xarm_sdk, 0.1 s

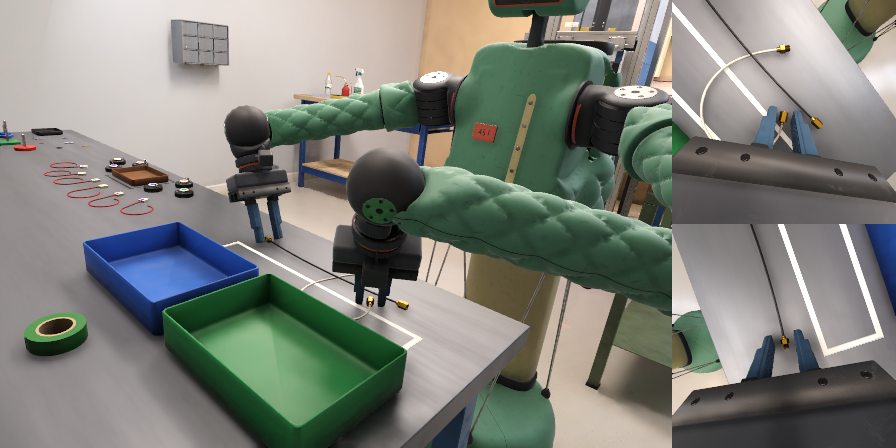R 733 -173 15, 6 42 -91, 99 -14 0, 28. L 766 110 17, -34 -27 -90, -62 79 0, 21. Camera 1227 453 329, -69 -64 -34, -69 72 7
right.set_servo_cartesian([733.4, -173.1, 15.2, 179.9, -25.0, 82.2])
right.set_gripper_position(217)
left.set_servo_cartesian([765.7, 109.5, 16.6, -179.8, -25.4, -142.0])
left.set_gripper_position(163)

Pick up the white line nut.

right.set_servo_cartesian([733.6, -173.4, 15.3, 179.9, -25.0, 82.2])
left.set_servo_cartesian([766.0, 109.1, 15.9, -179.8, -25.4, -142.0])
